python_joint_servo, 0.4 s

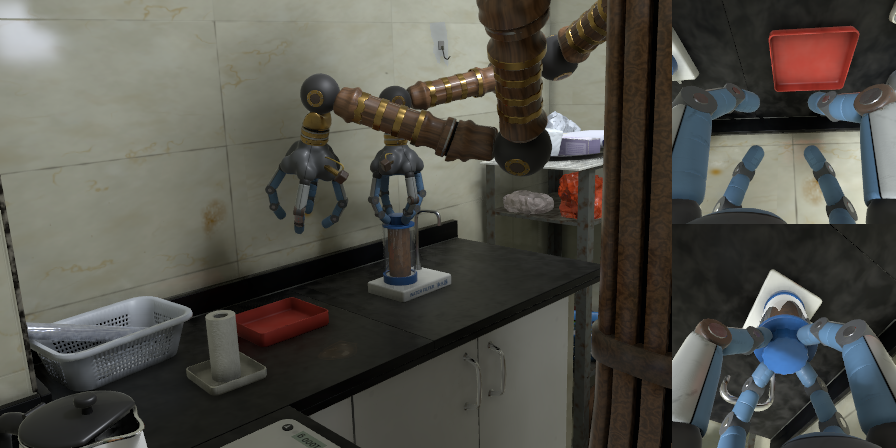R joints 25 68 -99 88 68 -80 74, 672 -21 206, 0 0 -100, 99 -12 0, 45, tips 0 -32 179, 34 0 179, 1 32 179, -30 0 178. L joints -64 40 91 119 -31 -97 -85, 632 277 259, 32 2 -95, -72 66 -23, 81, tips 0 50 178, 50 0 178, 0 -50 178, -50 0 178. Torso joints 562. Camera -609 978 551, 83 -52 -22, -54 -84 -6
right.servo_j([0.435, 1.189, -1.734, 1.538, 1.184, -1.402, 1.284])
right.gripper.move(0.045)
right.move_thumb(0.000, -0.032, 0.179)
right.move_index(0.034, 0.000, 0.179)
right.move_middle(0.001, 0.032, 0.179)
right.move_ring(-0.030, 0.000, 0.178)
left.servo_j([-1.109, 0.697, 1.585, 2.084, -0.536, -1.696, -1.478])
left.gripper.move(0.081)
left.move_thumb(0.000, 0.050, 0.178)
left.move_index(0.050, 0.000, 0.178)
left.move_middle(0.000, -0.050, 0.178)
left.move_ring(-0.050, 0.000, 0.178)
torso.move(0.562)

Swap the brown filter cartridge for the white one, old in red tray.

right.servo_j([0.419, 1.255, -1.805, 1.535, 1.253, -1.330, 0.515])
right.gripper.move(0.030)
right.move_thumb(0.000, -0.021, 0.174)
right.move_index(0.016, -0.005, 0.171)
right.move_middle(0.003, 0.016, 0.171)
right.move_ring(-0.018, 0.004, 0.173)
left.servo_j([-1.111, 0.696, 1.587, 2.085, -0.534, -1.695, -1.478])
left.move_index(0.051, 0.000, 0.179)
left.move_middle(0.000, -0.051, 0.179)
left.move_ring(-0.051, 0.000, 0.179)
torso.move(0.563)
